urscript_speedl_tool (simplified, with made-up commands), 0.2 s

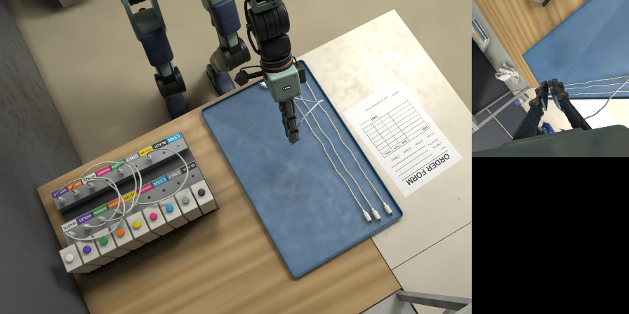R 135 941 320, 25 81 -53, -19 57 80, 12. Base. Camera 1160, 0 96 26, 100 0 0

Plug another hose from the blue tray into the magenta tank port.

speedl(in_tool([0.074, 0.034, -0.029, -0.14, 0.04, 0.71]), a=5)
rq_move(254)
set_base([0.000, 0.000, 0.00])
